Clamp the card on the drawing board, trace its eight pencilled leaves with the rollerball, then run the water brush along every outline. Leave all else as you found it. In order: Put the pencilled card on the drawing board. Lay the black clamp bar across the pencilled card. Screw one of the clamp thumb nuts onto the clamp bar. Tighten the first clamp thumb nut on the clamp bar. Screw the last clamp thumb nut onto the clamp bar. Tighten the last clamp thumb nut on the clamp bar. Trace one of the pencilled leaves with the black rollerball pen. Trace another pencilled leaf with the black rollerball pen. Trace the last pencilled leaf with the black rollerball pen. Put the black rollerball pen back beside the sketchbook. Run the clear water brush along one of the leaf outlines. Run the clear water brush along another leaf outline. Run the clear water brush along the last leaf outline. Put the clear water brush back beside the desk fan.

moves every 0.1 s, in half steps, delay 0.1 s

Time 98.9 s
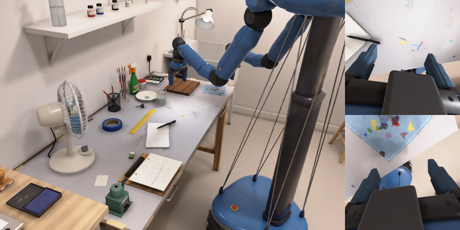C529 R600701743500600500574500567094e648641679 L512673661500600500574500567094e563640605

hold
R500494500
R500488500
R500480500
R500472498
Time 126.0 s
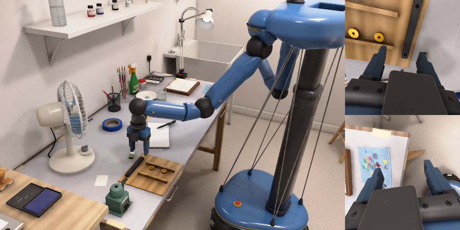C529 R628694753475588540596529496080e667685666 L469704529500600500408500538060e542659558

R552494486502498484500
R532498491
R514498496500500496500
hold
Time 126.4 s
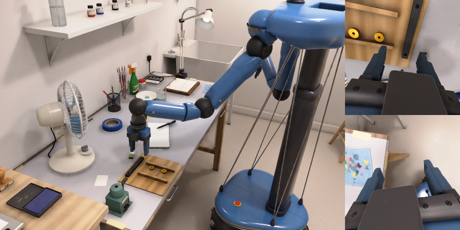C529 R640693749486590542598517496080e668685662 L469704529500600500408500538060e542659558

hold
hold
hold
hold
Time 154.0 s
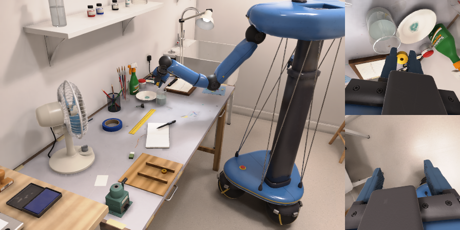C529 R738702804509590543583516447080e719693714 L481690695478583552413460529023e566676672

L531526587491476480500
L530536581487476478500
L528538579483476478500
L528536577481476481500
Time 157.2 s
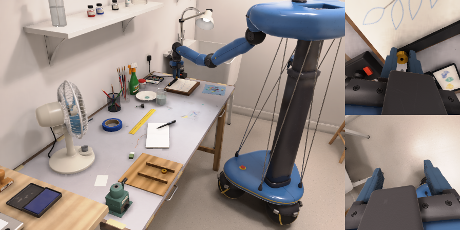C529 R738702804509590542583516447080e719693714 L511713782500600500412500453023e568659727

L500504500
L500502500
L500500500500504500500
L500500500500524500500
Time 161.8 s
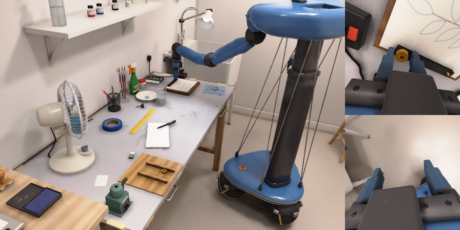C529 R738702804509590542583516447080e719693714 L510714783500600500499500400033e568658727

L502498500500384500500
L502500500500386500500
L500500500500386500500
L500500500500384500500
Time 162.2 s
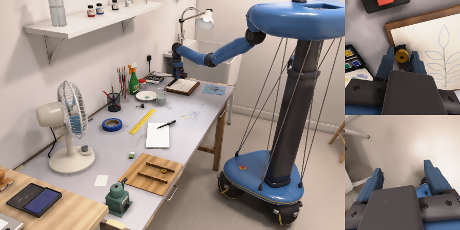C529 R738702804509590542583516447080e719693714 L510714783500600500576500435033e568658727

L500498500500384500500
L500498500500384500500
L500498498500384498500
L500500498500384498500
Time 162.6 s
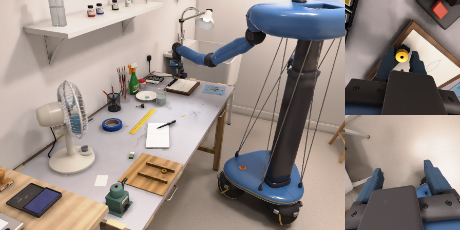C529 R738702804509590542583516447080e719693714 L510714783500600500598500518033e568658727

L500500500500384500500
L500500500500386500500
L500500500500384500500
L500500500500384500500
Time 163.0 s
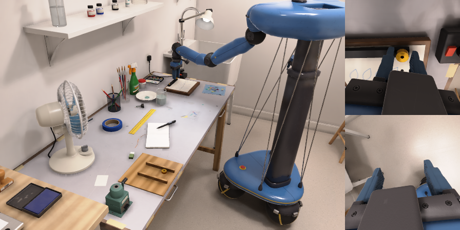C529 R738702804509590542583516447080e719693714 L510714783500600500549500587033e568658727

L500498500500386500500
L500498500500384500500
L500500500500384500500
L502500500500384500500
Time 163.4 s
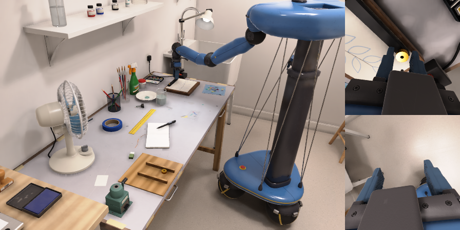C529 R738702804509590542583516447080e719693714 L510714783500600500463500593033e568658728

L502500500500384500500
L500500498500384500500
L500500498500386500500
L500498500500384500500
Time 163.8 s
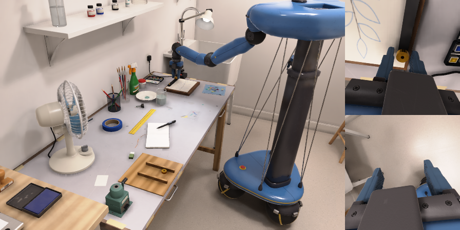C529 R738702804509590542583516447080e719693714 L510714783500600500405500531033e568658728

L500500500500388500467
L500500500500410500500
L500500500500440500500
L500498500500490500500
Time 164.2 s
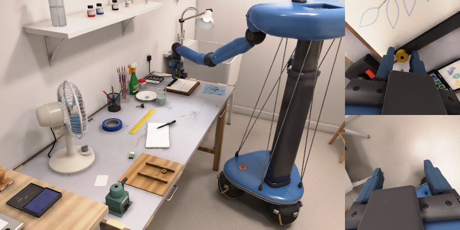C529 R738702804509590542583516447080e719693714 L510714783500600500409500459031e568658728

L500498500500538500500
L500498500500578500500
L500498500500604500500
L500498500500614500500
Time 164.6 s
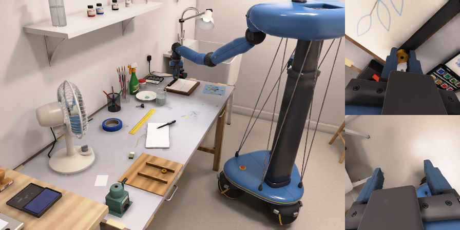C529 R738702804509590542583516447080e719693714 L510714783500600500400500494022e568657728

L500498500502616500500
L500498500502616500500
L500498500500616500500
L502498500500616500500
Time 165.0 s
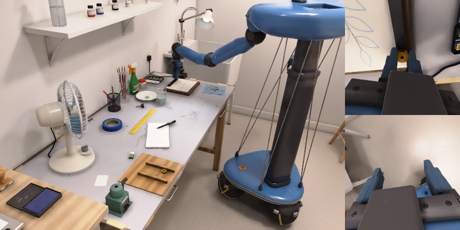C529 R738702804509590542583516447080e719693714 L510714783500600500432500573022e568658727

L502498500500616500500
L502498500500616500500
L502498500500616500500
L502498498500616500500
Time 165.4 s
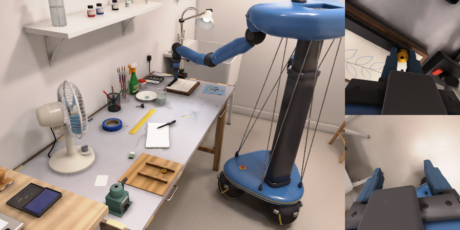C529 R738702804509590542583516447080e719693714 L510714783500600500514500599022e568658727

L502498498500616500500
L500498498500614500500
L500498498500616500500
L500500498500616500500
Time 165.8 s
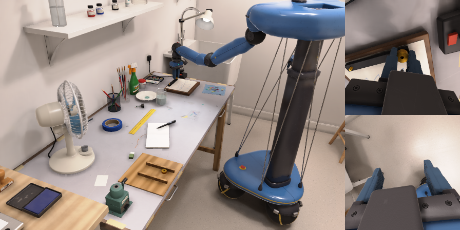C529 R738702804509590542583516447080e719693714 L510714783500600500585500553022e568658727

L500500500500616500500
L500498498500616500500
L500498498500616500500
L500498498500616500500
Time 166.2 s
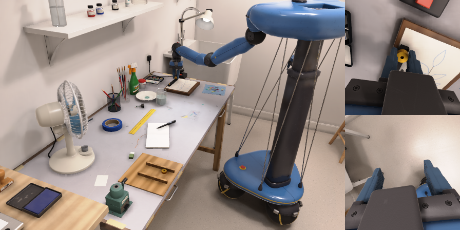C529 R738702804509590542583516447080e719693714 L510714783500600500594500467022e568658727

L500498498500614500500
L500498498500614500500
L500500500500616500500
L500500500500616500500
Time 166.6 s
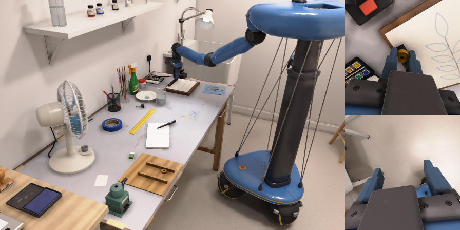C529 R738702804509590542583516447080e719693714 L510714783500600500535500406022e568658727

L500500500500612500500
L500500498500592500500
L500498498500566500500
L500498500500536500500
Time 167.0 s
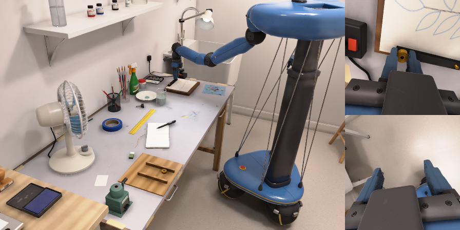C529 R738702804509590542583516447080e719693714 L510714783500600500462500408022e568658728

hold
hold
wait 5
L500496500502500500512
hold
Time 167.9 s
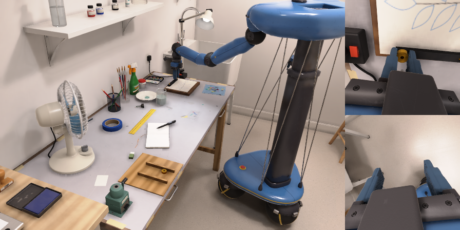C529 R738702804509590542583516447080e719693714 L510714783500600500453500412022e568658728

hold
L502498500500500500500
L502500500500486500500
L500500500500464500500
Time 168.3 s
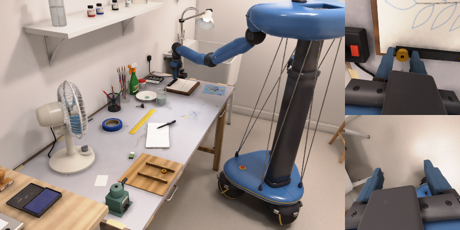C529 R738702804509590543583516447080e719693714 L510714783500600500453500412034e568658727

L500500500500434500500
L500500500500406500500
L500500498500390500500
L500500498500386500500
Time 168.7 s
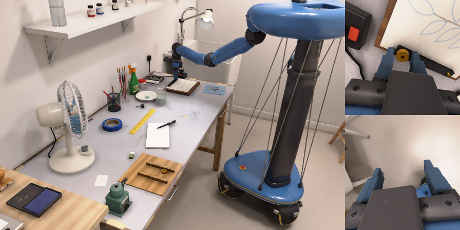C529 R738702804509590542583516447080e719693714 L510714783500600500499500400034e568658727

L500500500500386500500
L500498500500384500500
L500498500500384500500
L500500500500384500500
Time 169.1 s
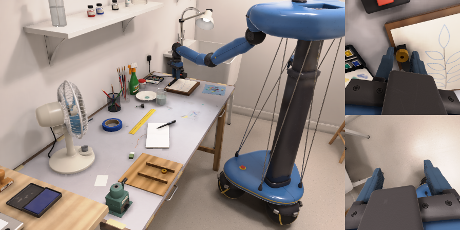C529 R738702804509590542583516447080e719693714 L510714783500600500576500435034e568658727

L500500500500384500500
L500498500500384500500
L502498500500384500500
L502500500500386500500
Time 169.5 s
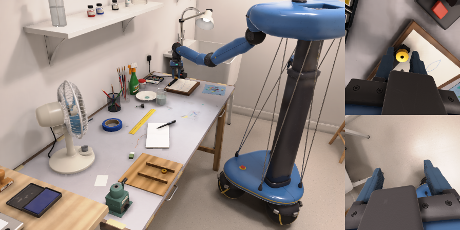C529 R738702804509590542583516447080e719693714 L510714783500600500598500518034e568658727

L500500500500386500500
L500500500500384500500
L500500498502384500500
L500500498502384500500
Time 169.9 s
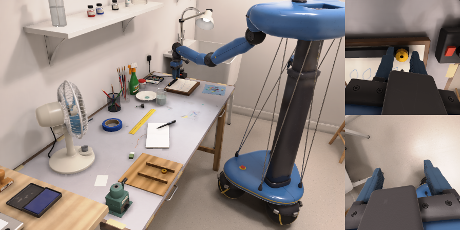C529 R738702804509590542583516447080e719693714 L510714783500600499549501587034e568658728

L500498500500384500500
L500498502500384500500
L500500500500384500500
L500500498500384500500
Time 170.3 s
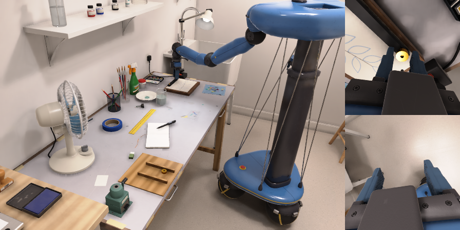C529 R738702804509590542583516447080e719693714 L510714783500600500464500593034e568658728

L500498500500384500500
L500500500500384500500
L500500500500384500500
L500500500500384500500
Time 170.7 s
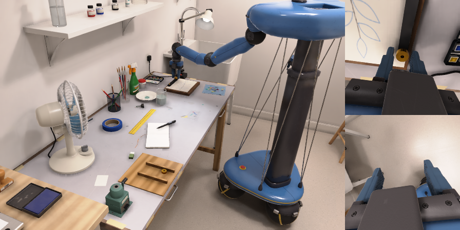C529 R738702804509590542583516447080e719693714 L510714783500600500405500531034e568657728

L500498500500398500467
L500498500500422500500
hold
L500500500500514502500
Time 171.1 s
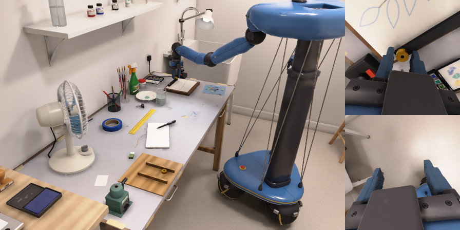C529 R738702804509590542583516447080e719693714 L510714783501600500409500458027e568657728

L502500500500562502500
L502500500500594500500
L502500498500610498500
L500500498500616500500
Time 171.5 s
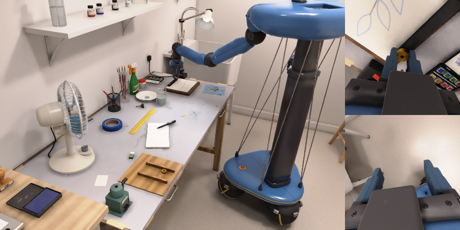C529 R738702804509590542583516447080e719693714 L510714783500600500400500494022e568658728

L500500498500616500500
L500500500500616500500
L500500500500616500500
L500500500500614500500
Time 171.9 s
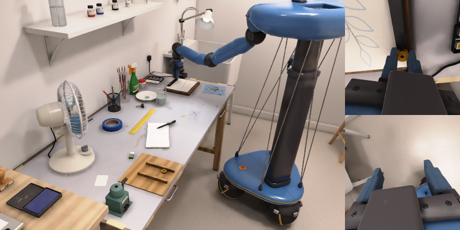C529 R738702804509590542583516447080e719693714 L510714783500600500432500574022e568658727

L500500500500616500500
L500500500500616500500
L500500500500616500500
L500500500500616500500
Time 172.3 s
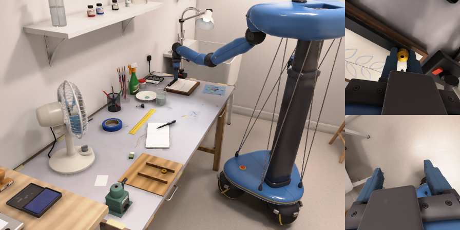C529 R738702804509590542583516447080e719693714 L510714783500600500513500599022e568658727

L500500500500616500500
L500500500500616500500
L500500500500616500500
L500500500500616500500
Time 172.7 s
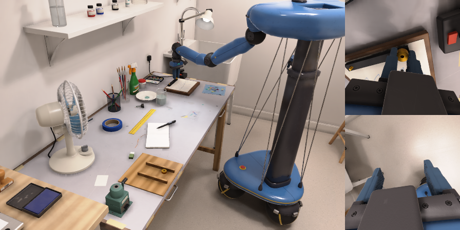C529 R738702804509590542583516447080e719693714 L510714783500600500585500553022e568658727

L500500500500616500500
L500500500500616502500
L500500500500616502500
L500500500500616500500
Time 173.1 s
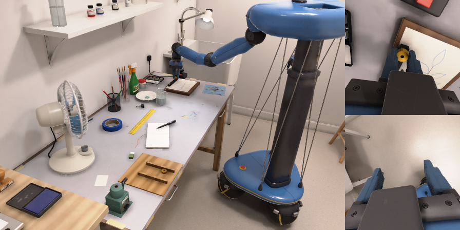C529 R738702804509590542583516447080e719693714 L510714783500600500595500468022e568658727

L502500500500616500500
L502500500500616500500
L502500500500616500500
L502500500500616500500
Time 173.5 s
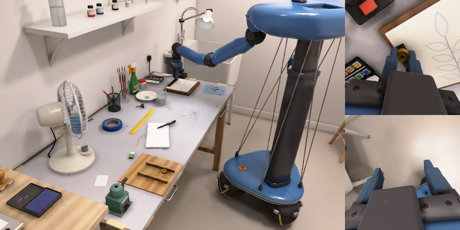C529 R738702804509590542583516447080e719693714 L510714783500600500535500406022e568658727

L502500500500602500500
L502500500500578500500
L502500500500550500500
L502500500500522500500
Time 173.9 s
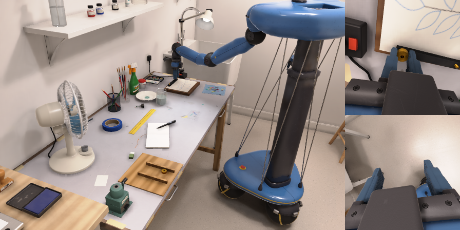C529 R738702804509590542583516447080e719693714 L510714783500600500461500408022e568658728

hold
hold
L502500500500500500512
hold
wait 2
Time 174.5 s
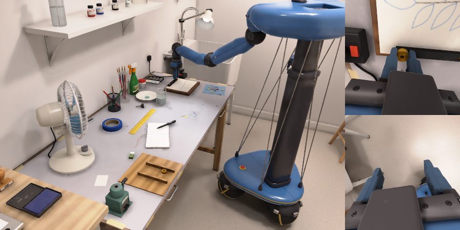C529 R738702804509590542583516447080e719693714 L510714783500600500452500412022e568658728

hold
hold
L500500498500494500500
L500500498500474500500
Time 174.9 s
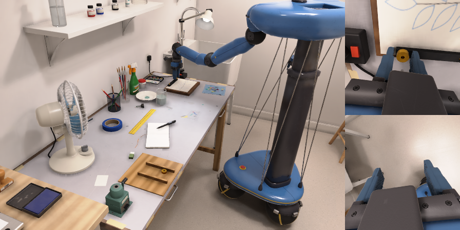C529 R738702804509590542583516447080e719693714 L511714783500600500452500412034e568658728

L500498500500450500500
L500498500500420500500
L500498500500396500500
L500500500500386500500
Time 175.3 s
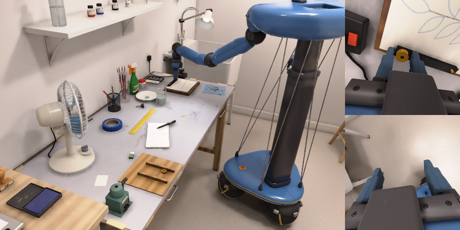C529 R738702804509590542583516447080e719693714 L510714783500600500488500401034e568658727

L500500500500384500500
L500500500500384500500
L500498500500386500500
L500498500500386500500
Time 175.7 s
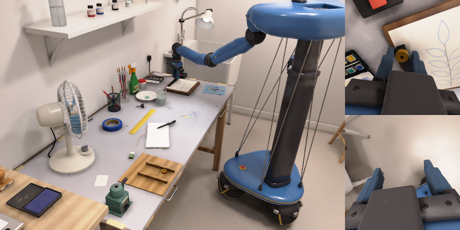C529 R738702804509590542583516447080e719693714 L510714783500600500569500427034e568658727

L500500500500384500500
L500500500500384500500
L500500500500384500500
L500498500500384500500
